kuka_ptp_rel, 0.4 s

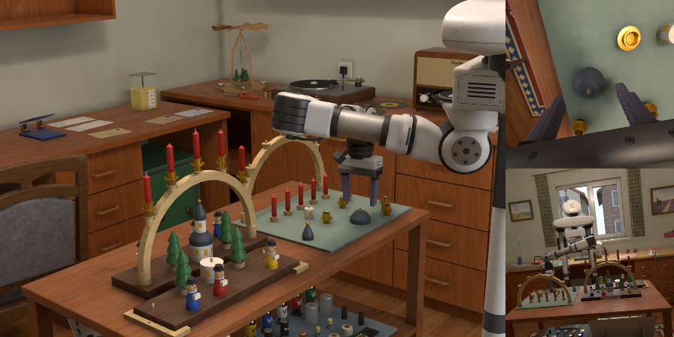R joints -23 100 99 122 86 78 -2, 569 -245 73, 0 1 -100, 100 -9 0, 71. Torso joints 636. Base. Camera -143 1484 706, 50 -82 -28, -86 -51 -3

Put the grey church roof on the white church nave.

PTP_REL {A1 0.42, A2 -0.27, A3 0.48, A4 -0.16, A5 0.44, A6 -0.25, A7 -0.28}
